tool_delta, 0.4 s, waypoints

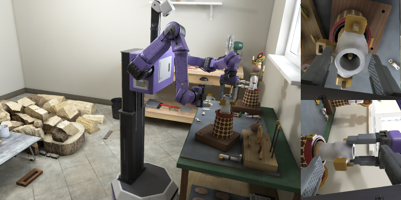R 335 423 1265, 77 16 62, 6 -98 18, 94. L 456 440 1310, 0 100 -1, -75 1 67, 61. Base. Camera 750, 1 34 94, 100 -3 0

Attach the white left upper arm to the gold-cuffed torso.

R500500500 L487510434501503484500 B500500500
